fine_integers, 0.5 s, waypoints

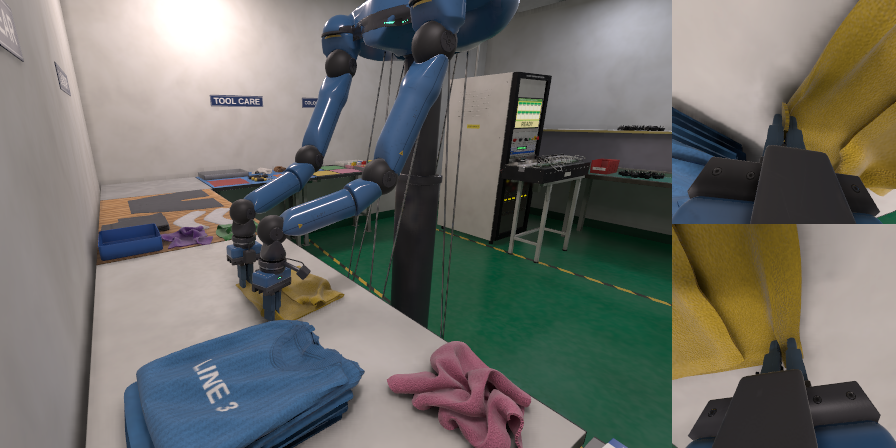R 542 -56 799, 5 1 -100, 100 7 5, 11. L 547 155 799, 8 2 -100, -90 -42 -8, 7. Base. Camera 830 895 1278, -52 -80 -29, -84 55 -1
54233,-5615,79936,21256,22721,561,1100,54689,15541,79862,-25978,16527,-944,735,0,0,0

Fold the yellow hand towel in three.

53010,-5778,79532,21316,22798,336,512,54721,15533,79811,-25905,16648,-963,639,0,21,-2
